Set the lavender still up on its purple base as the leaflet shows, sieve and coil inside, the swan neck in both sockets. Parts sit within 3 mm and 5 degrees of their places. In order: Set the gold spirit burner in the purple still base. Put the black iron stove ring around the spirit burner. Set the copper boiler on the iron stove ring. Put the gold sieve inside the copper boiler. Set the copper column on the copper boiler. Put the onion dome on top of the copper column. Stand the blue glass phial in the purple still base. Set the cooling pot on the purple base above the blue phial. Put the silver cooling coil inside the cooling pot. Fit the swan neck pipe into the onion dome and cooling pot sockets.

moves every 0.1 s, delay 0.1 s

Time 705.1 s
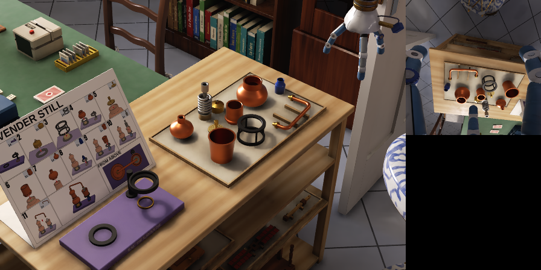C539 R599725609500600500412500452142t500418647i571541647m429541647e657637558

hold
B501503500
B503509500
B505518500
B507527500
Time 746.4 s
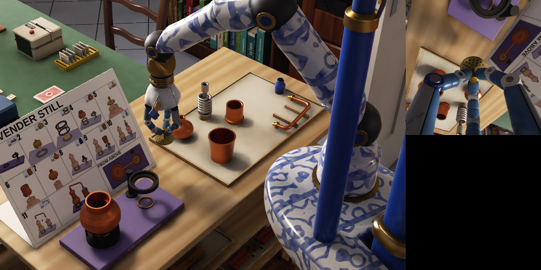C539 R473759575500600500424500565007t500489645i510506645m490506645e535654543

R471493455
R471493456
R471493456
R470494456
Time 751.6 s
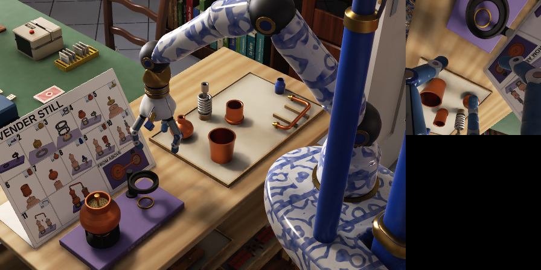C539 R473762572500600500423500564086t500449647i544526647m456525646e534655540

R533508546
R533507545
R533507546
R533508546
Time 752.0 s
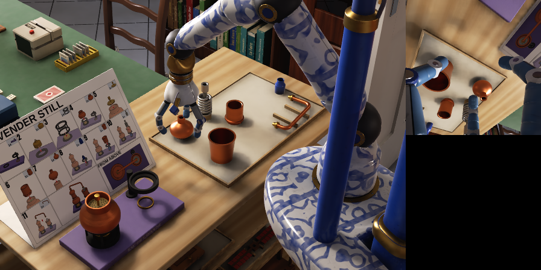C539 R487766591500600500423500564086t500449647i544526647m456525646e537653550

R533509546
R533509546e503505522
R533509546
R532510545
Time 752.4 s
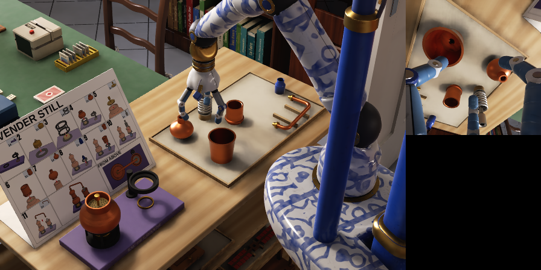C539 R502769611500600499423500564086t500449647i544526647m456525646e540655560

R533510545
R533511545
R532512544
R529514540
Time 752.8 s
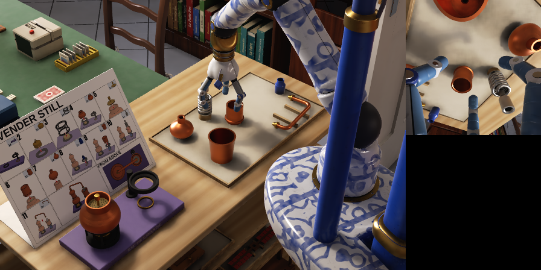C539 R515774631500600499423501564086t500449647i544526647m456525646e542659572

R521516529
R512515518
R505509508
hold
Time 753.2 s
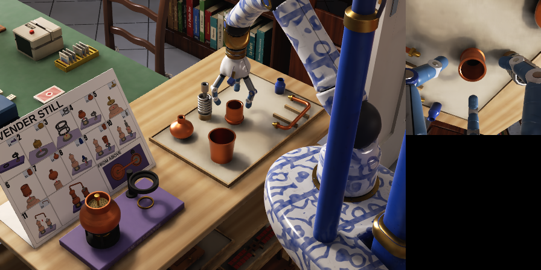C539 R523780641500600499424501564086t500449647i544526647m456525646e544665583

hold
R500500499
R500501500t500503500i498499500m503499500
R500508500t500508500i493496500m508496500
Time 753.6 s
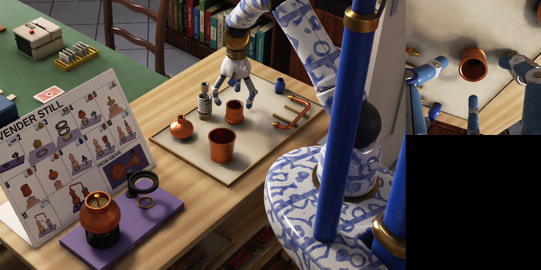C539 R523781642500600500424500564086t500449647i544526647m456525646e544666583

R500515499t500512500i490494500m511494500
R500516499t500512500i490494500m510494500
R500513500t500512500i490494500m510494500
R500509500t500512500i489494500m510494500
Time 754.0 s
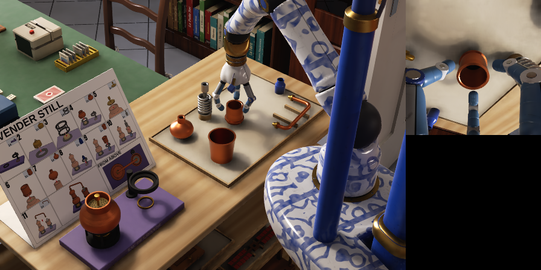C539 R523787641500600500423500564062t500462647i534520647m466520647e543668585

R500505500t500512500i489494500m510494500
Rt500501500i495497500m504497500
Rt500505497i493496497m507496497
Rt500511495i486492493m515491493
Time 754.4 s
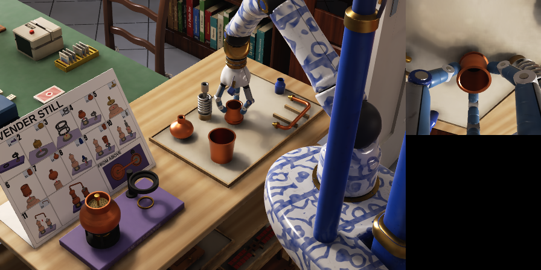C539 R523788642500600500423500564049t500468647i528516648m472516647e542669586

Rt500516494i481489491m519489491
hold
R500498500
R499489499
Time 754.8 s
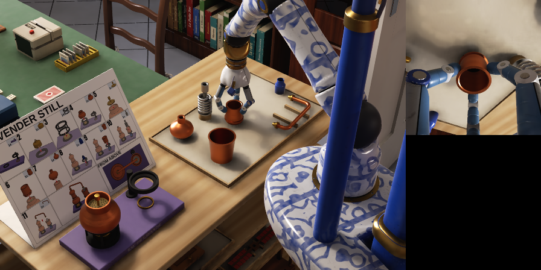C539 R523788642500600500423500564046t500469646i527516646m473515646e542669586

R497479497
R488470489
R477466481
R468469474e491485471
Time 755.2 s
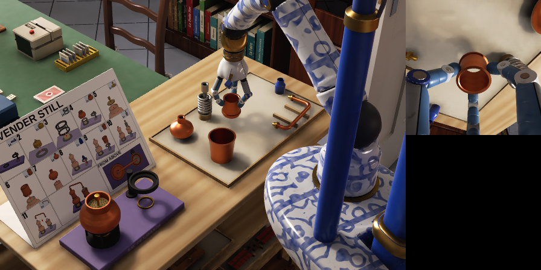C539 R520779638500600500424500564046t500469646i527516646m472515646e543665582

R464475470
R462480468
R461483467
R460485466
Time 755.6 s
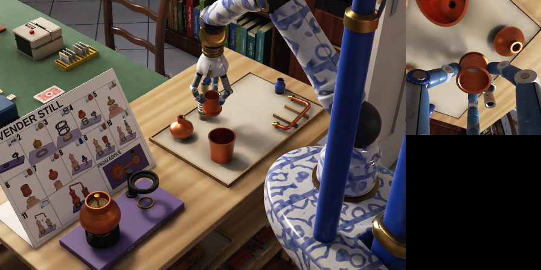C539 R506769627500600500424500564046t500469646i527516646m472515646e539659570

R459486467
R459488466
R460489466
R461489465
